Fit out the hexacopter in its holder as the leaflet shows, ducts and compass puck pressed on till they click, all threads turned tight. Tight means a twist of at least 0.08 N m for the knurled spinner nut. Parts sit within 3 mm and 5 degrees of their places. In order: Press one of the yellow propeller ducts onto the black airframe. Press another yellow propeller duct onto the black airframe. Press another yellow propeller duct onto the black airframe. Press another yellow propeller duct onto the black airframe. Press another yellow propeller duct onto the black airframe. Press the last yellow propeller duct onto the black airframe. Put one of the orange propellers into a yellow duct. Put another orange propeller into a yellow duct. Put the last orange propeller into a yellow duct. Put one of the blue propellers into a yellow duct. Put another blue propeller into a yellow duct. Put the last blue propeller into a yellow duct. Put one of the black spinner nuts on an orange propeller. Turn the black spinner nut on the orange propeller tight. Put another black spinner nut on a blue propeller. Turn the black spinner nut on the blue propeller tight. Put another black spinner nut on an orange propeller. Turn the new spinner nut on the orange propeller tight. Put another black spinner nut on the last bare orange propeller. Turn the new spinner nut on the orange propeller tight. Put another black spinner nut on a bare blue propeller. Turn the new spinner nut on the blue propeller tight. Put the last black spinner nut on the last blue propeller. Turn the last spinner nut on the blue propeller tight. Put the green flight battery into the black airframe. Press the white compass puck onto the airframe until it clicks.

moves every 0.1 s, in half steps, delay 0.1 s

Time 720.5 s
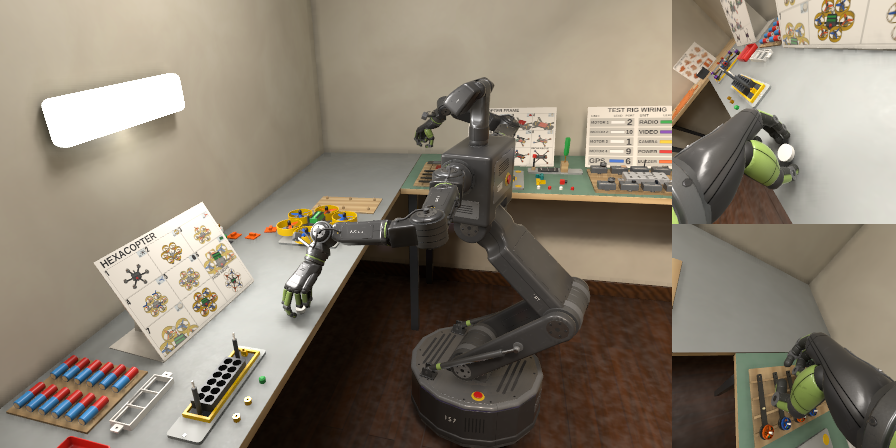C523 R590641791500600500441499581011t517529606i518565608m506544574r490540566l479539559e676622775 L460683545497600498569503572042t515482624i524425625m506425625r490460566l479461559e551626539

hold
Lt500495500i500505500m500505500
Lt500495500i500505500m500506500
Lt500495500i500505500m500506500
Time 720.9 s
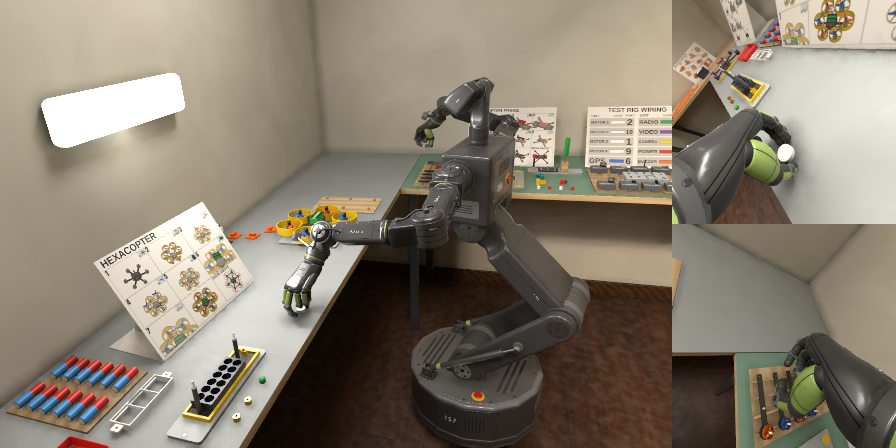C523 R590641791500600500441499581011t517529606i518565608m506544574r490540566l479539559e676622775 L460683545497600498569503572032t515477625i524430625m506430626r490460566l479461559e551626539

Lt500496500i500505500m500506500
Lt500495500i500505500m500506500
Lt499500500i500505500m500501500
Li500506500m500500499
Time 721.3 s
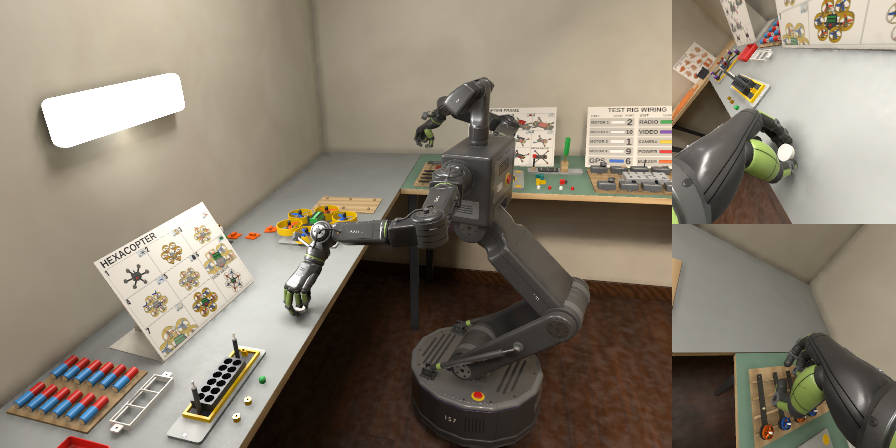C523 R590641791500600500441499581011t517529606i518565608m506544574r490540566l479539559e676622775 L460683545497600498569504572023t515474625i524437626m506435626r490460566l479461559e551626539

Lt500497499i500502500m500503499
Lt501484496i499504498m500508497r500500499l500500499
Lt503475493i498508497m499512496r500500497l500500497
Lt503475492i498510496m499512495
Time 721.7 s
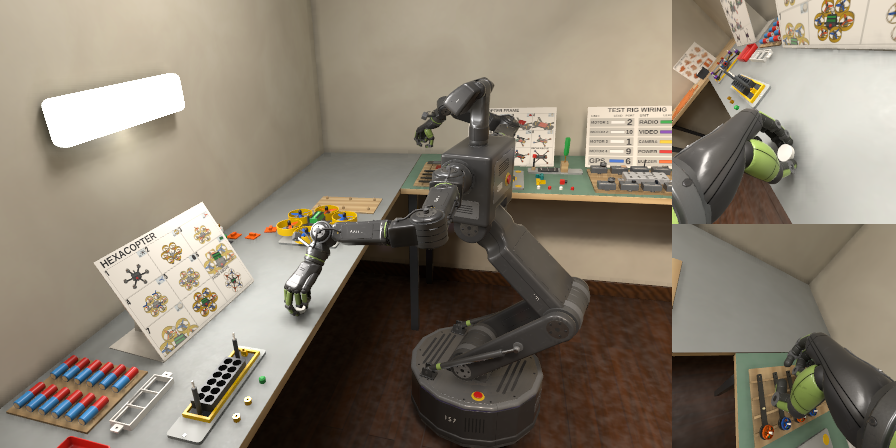C523 R590641791500600500441499581011t517529606i518565608m506544574r490540566l479539559e676622775 L460683545497600498569503572020t515472624i523439625m506436626r490460565l479461558e551626539

Lt502476492m499513495r500500497l501500497
Li499511496r500500497
Lm500514494r500500497l501499498
Lt501476492i498512496r500500497l500500498
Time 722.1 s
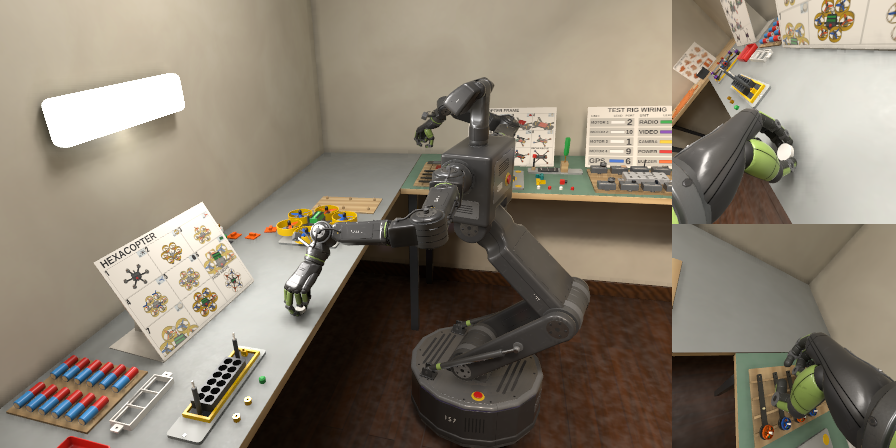C523 R590641791500600500441499581011t517529606i518565608m506544574r490540566l479539559e676622775 L460683545497600498569503572019t516471624i524439625m505436626r490460561l479460555e551626539

L500494500t502475491m500515494r500500497l500500498
L500474502t502474491l500500498
L500450502498502500500t502473490m500515493r500499498l500499498
L499430504498514500500i498512495
